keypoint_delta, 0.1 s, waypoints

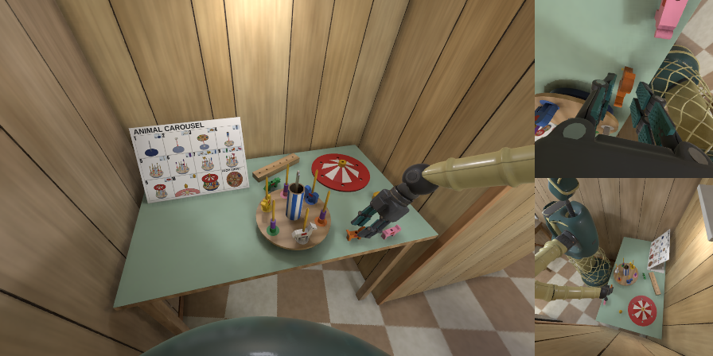R 321 610 411, -44 90 -7, 16 0 -99, 36. Base. Head 3 43. Camera 675, 0 68 73, 100 0 0

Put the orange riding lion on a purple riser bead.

R501534500499499500500500500 B500500500 E500500
